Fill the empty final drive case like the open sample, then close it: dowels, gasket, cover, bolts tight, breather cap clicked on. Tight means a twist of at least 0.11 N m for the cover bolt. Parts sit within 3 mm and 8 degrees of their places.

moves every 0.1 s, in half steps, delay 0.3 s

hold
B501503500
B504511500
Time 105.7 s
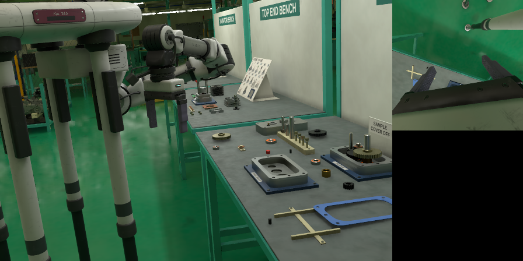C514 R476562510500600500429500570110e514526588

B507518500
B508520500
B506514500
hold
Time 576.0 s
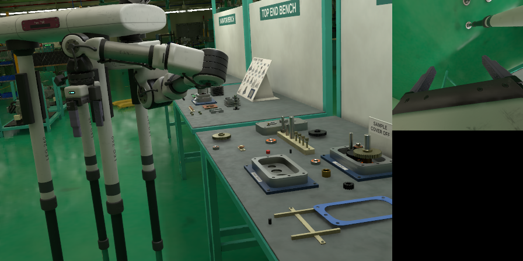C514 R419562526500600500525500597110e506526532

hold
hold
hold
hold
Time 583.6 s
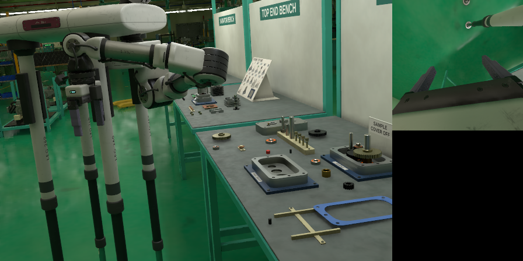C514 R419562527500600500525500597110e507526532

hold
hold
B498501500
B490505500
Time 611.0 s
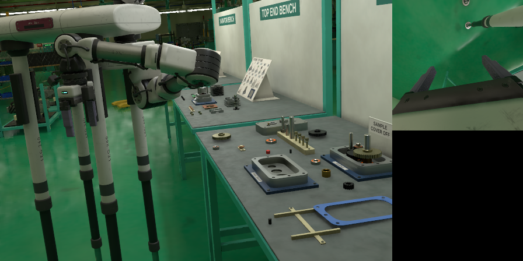C514 R414562527500600500525500597110e501526532

B485507500
B479510500
B482508500
hold
hold
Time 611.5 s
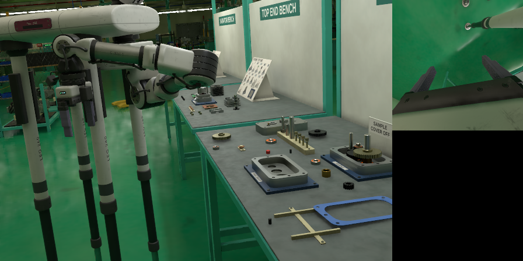C514 R410562531500600500525500597110e497526536

hold
hold
hold
hold
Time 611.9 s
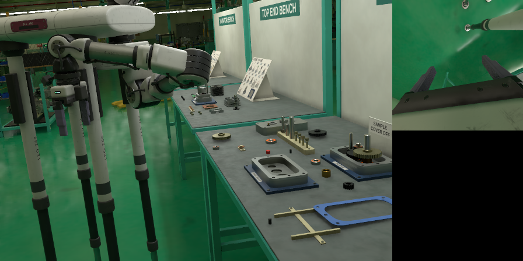C514 R408562532500600500525500597110e495526537

hold
B503499500
B511494500
B520490500
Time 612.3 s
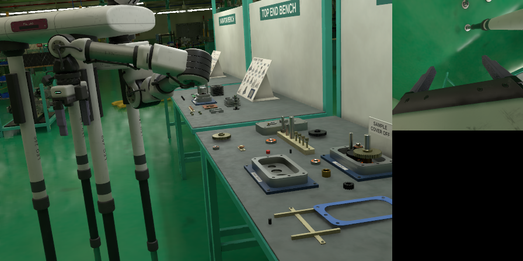C514 R408562532500600500525500597110e495526537

B520489500
B511494500
hold
hold
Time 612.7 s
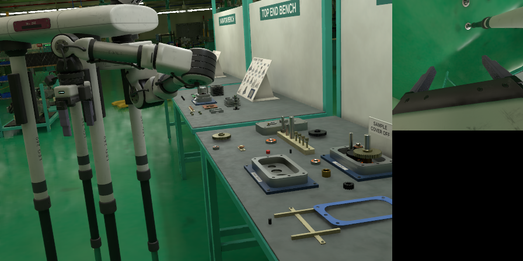C514 R413562528500600500525500597110e499526534

hold
hold
hold
hold
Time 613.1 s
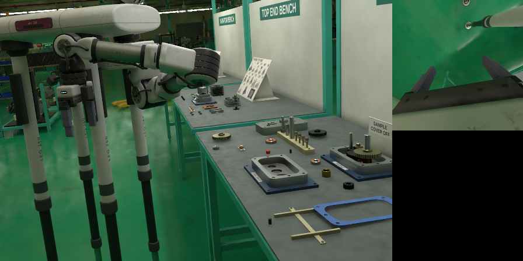C514 R414562527500600500525500597110e501526532

hold
hold
B496502500
B487505500
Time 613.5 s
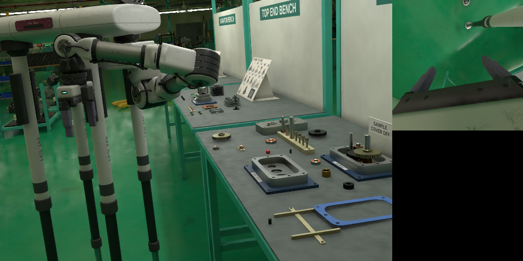C514 R414562527500600500525500597110e501526532

B480508500
B480508500
hold
hold
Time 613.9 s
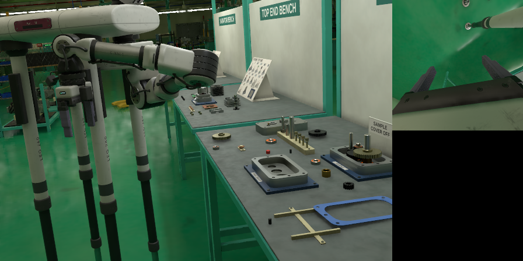C514 R410562529500600500525500597110e497526535

hold
hold
hold
hold
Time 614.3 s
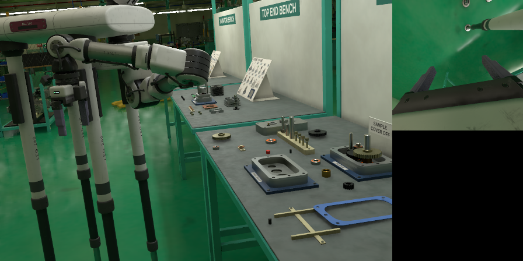C514 R408562531500600500525500597110e495526537

hold
B499501500
B492504500
B482509500
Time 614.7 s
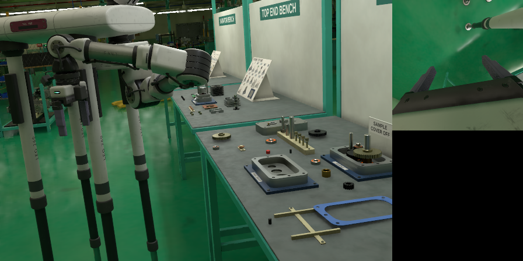C514 R408562531500600500525500597110e495526537

B477511500
B483509500
hold
hold
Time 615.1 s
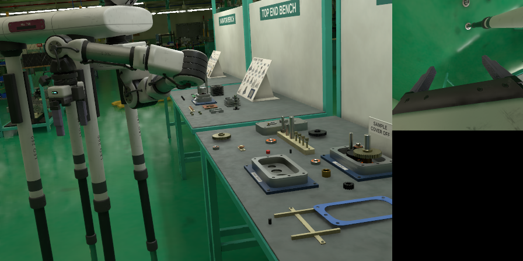C514 R402562536500600500525500597110e490526541

hold
hold
hold
hold
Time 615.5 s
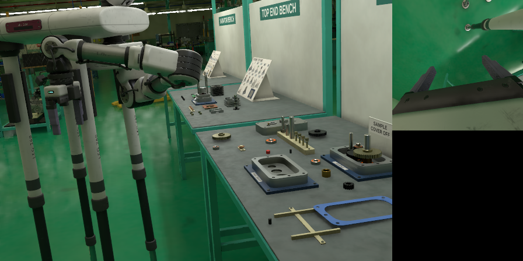C514 R402562537500600500525500597110e488526543

hold
hold
B501500500
B508496500
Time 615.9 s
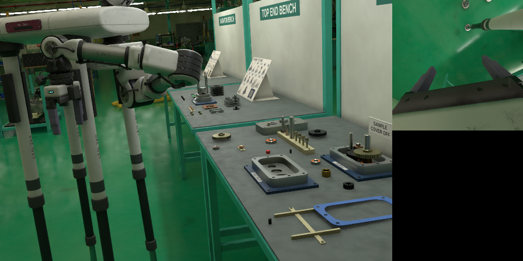C514 R401562537500600500525500597110e489526542

B517490500
B522487500
B518490500
hold
hold
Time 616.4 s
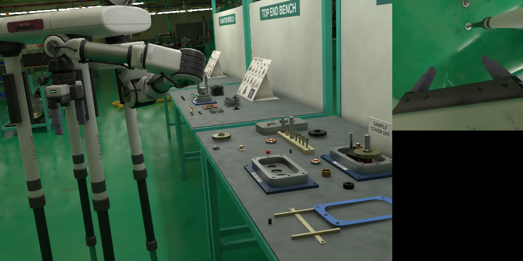C514 R405562533500600500525500597110e491526540

hold
hold
hold
hold
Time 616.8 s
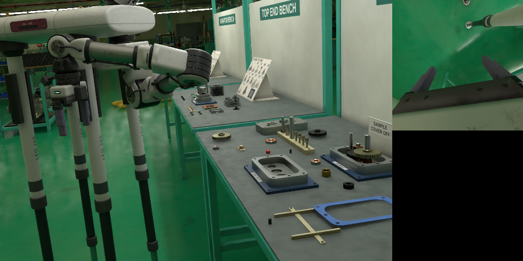C514 R408562531500600500525500597110e495526536

hold
B497502500
B489506500
B480511500
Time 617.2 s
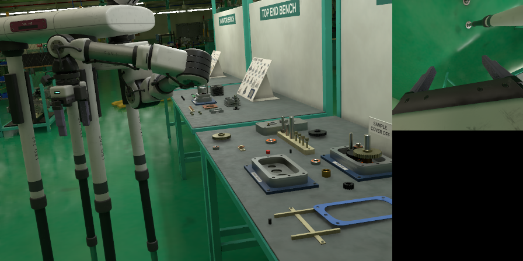C514 R408562531500600500525500597110e495526536

B479512500
B487507500
hold
hold
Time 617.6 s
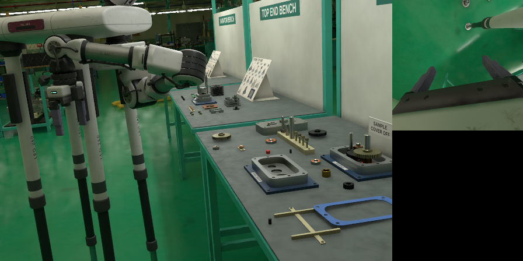C514 R402562536500600500525500597110e489526542

hold
hold
hold
hold
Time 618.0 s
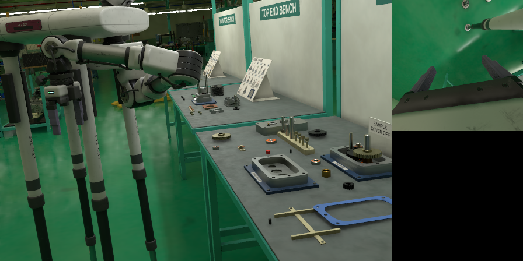C514 R402562536500600500525500597110e489526542

hold
hold
B503498500
B512494500
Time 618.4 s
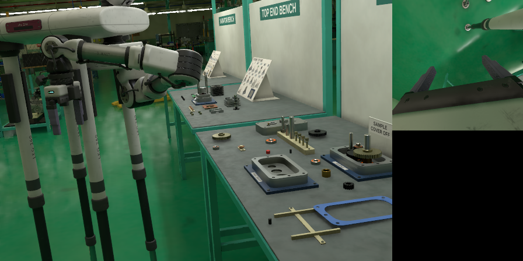C514 R402562537500600500525500597110e489526542

B521490500
B522489500
B512493500
hold
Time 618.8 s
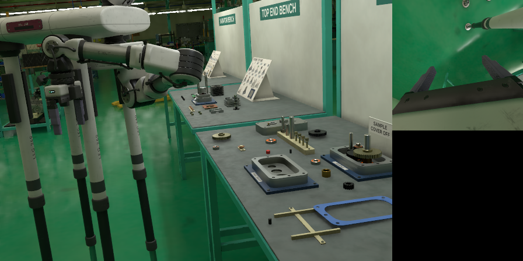C514 R405562534500600500525500597110e493526539

hold
hold
hold
hold
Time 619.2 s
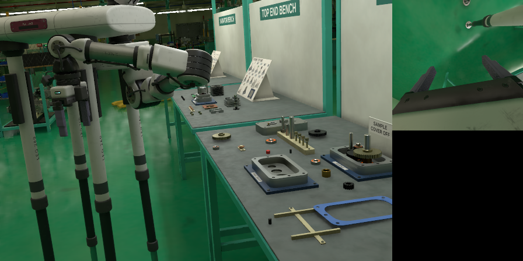C514 R407562531500600500525500597110e495526536

hold
hold
hold
B503499500
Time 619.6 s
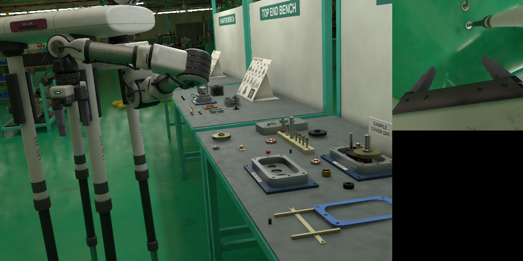C514 R408562531500600500525500597110e495526536

B512495500
B522492500
B523491500
B513495500
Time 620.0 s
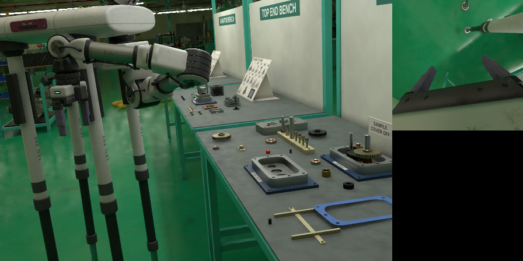C514 R409562530501600500525500597110e497526535

hold
hold
hold
hold
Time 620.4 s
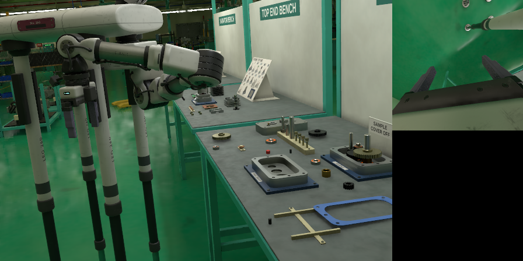C514 R416562525500600500525500597110e502526531

hold
hold
hold
hold
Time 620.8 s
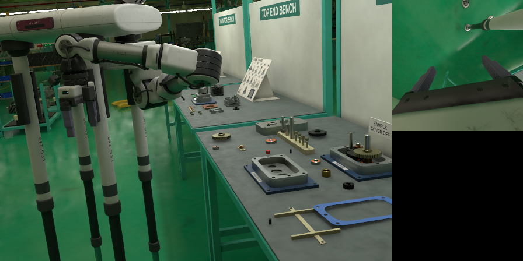C514 R415562526500600500525500597110e502526532

B497501500
B488505500
B479509500
B478510500
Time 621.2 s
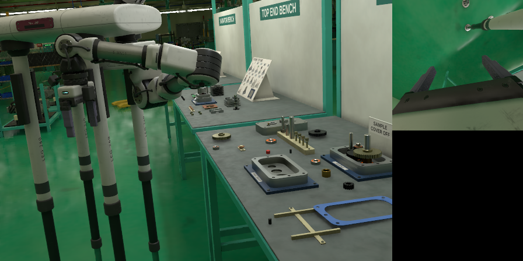C514 R415562526500600500525500597110e502526532

B487506500
hold
hold
hold
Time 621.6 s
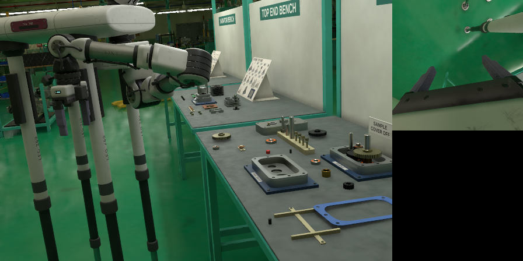C514 R407562532501600500525500597110e495526537

hold
hold
hold
hold
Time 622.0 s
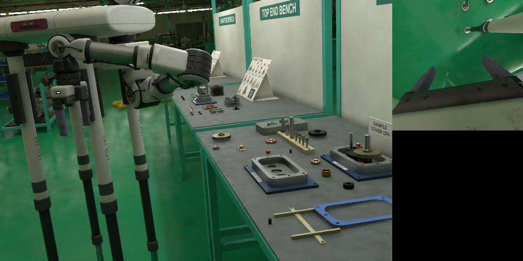C514 R408562531500600500525500597110e495526537

hold
B503500500
B514498500
B526496500
B530496500
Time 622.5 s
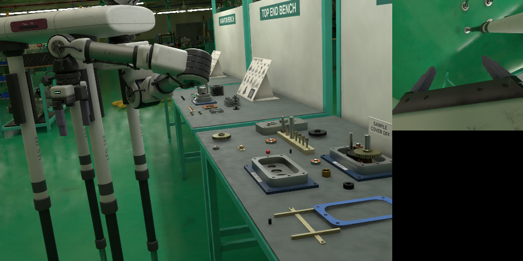C514 R408562531500600500525500597110e495526537

B521497500
hold
hold
hold
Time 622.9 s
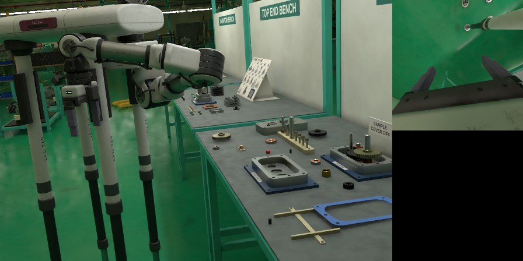C514 R418562527500600500525500597110e503526533

hold
hold
hold
hold
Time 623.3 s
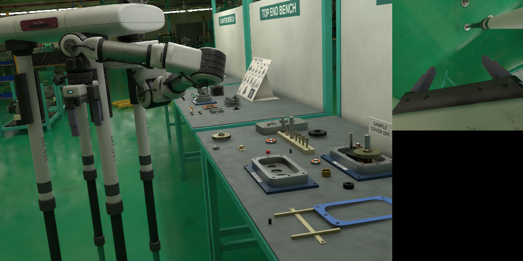C514 R418562527500600500525500597110e505526533

hold
B499500500
B491502500
B479504500
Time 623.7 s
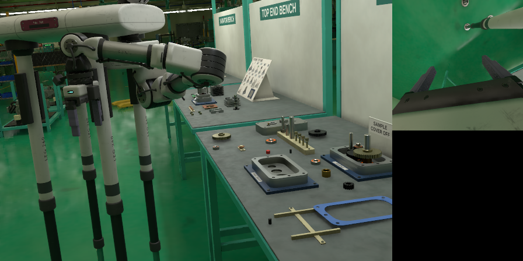C514 R418562527500600500525500597110e505526533

B471505500
B475504500
hold
hold
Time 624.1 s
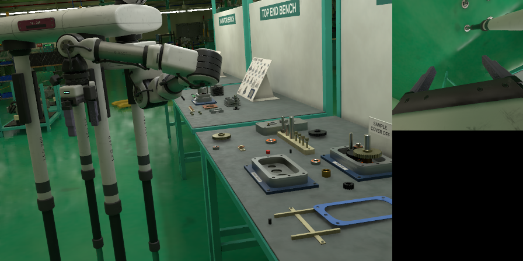C514 R413562529500600500525500597110e502526534

hold
hold
hold
hold
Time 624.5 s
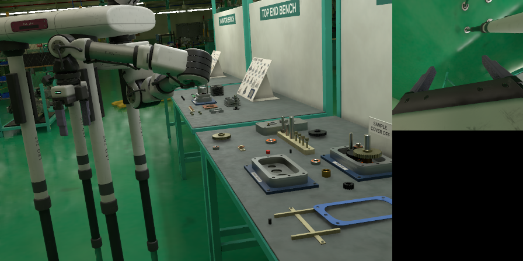C514 R409562531500600500525500597110e496526537

hold
hold
hold
B504497500
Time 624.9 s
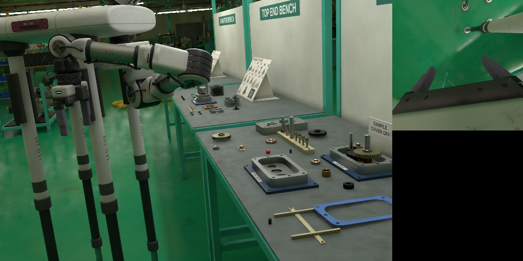C514 R409562531500600500525500597110e496526537

B512492500
B519487500
B519488500
hold
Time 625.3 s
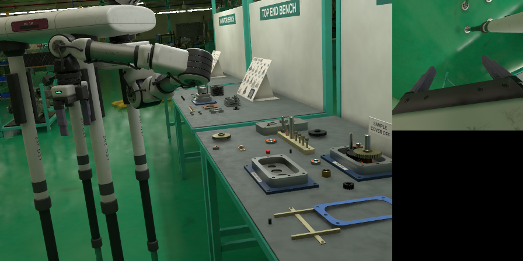C514 R410562530501600500525500597110e497526535

hold
hold
hold
hold
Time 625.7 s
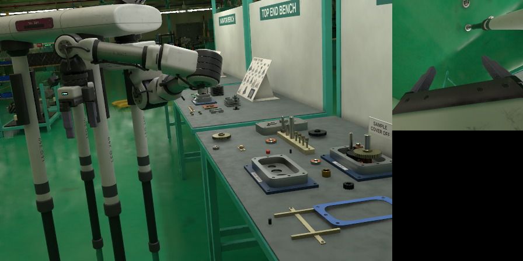C514 R414562525500600500525500597110e502526531

hold
hold
hold
hold
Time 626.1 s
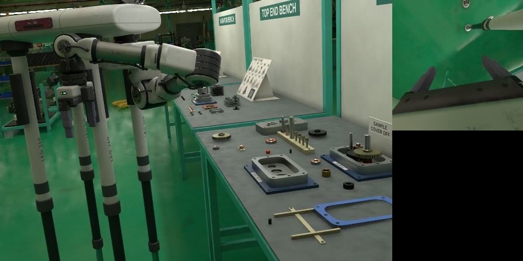C514 R414562525500600500525500597110e501526531

B499503500
B495510500
B492517500
B491518500
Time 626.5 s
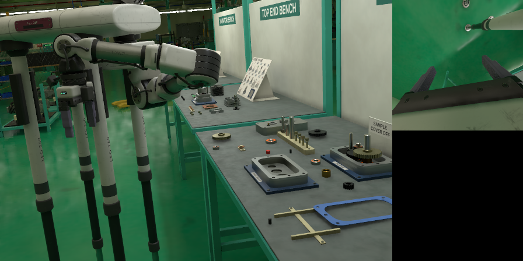C514 R414562526500600500525500597110e501526531

B494512500
hold
hold
hold
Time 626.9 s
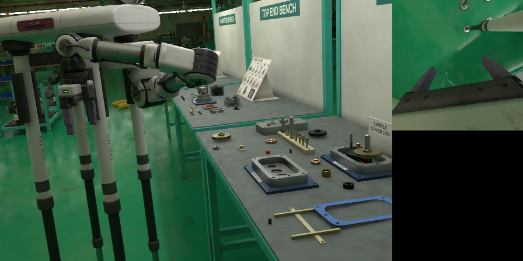C514 R412562534500600500525500597110e500526538

hold
hold
hold
B501499500
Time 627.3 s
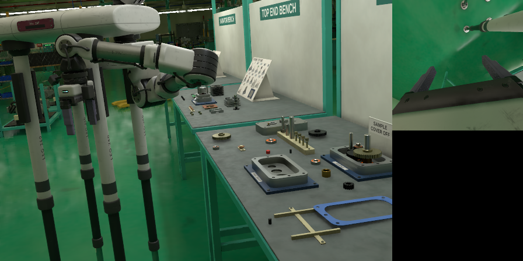C514 R413562533500600500525500597110e500526538

B508496500
B518492500
B522490500
B515493500
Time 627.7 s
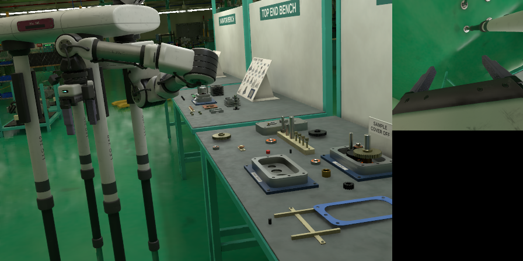C514 R413562532501600500525500597110e501526537

hold
hold
hold
hold
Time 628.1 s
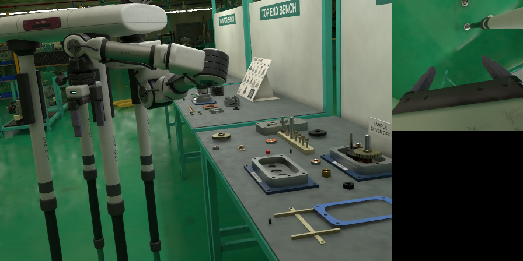C514 R420562527500600500525500597110e506526533

hold
hold
hold
hold
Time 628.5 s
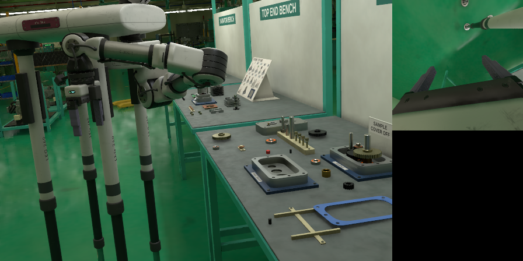C514 R419562527500600500525500597110e506526533

B498501500
B491505500
B482510500
B480511500
B487507500
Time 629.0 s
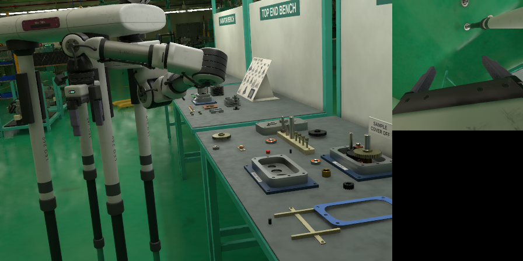C514 R418562528500600500525500597110e505526534

hold
hold
hold
hold
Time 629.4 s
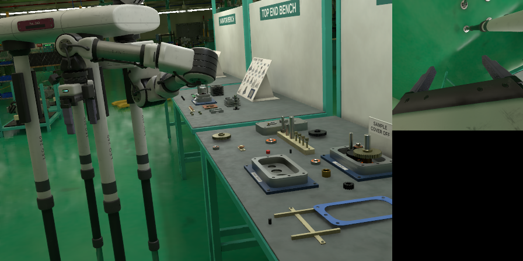C514 R412562534501600500525500597110e500526539

hold
hold
hold
hold
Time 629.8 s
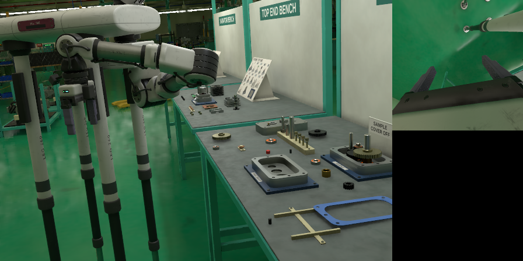C514 R413562533500600500525500597110e500526539

B502499500
B510494500
B518488500
B520487500
B512492500
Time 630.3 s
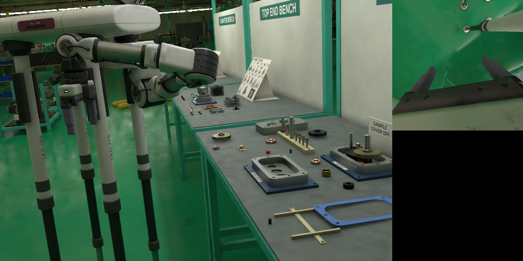C514 R413562533500600500525500597110e501526537

hold
hold
hold
hold
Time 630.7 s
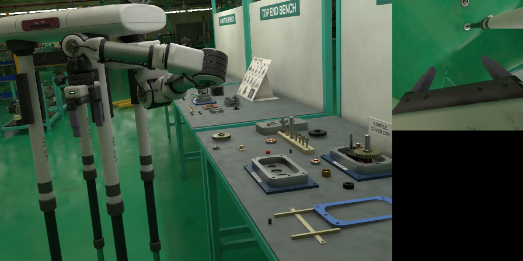C514 R419562526500600500525500597110e506526532

hold
hold
B497500500
B488501500
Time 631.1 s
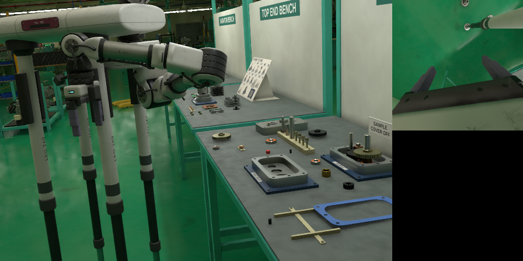C514 R418562527500600500525500597110e506526533

B476501500
B470501500
B477501500
hold
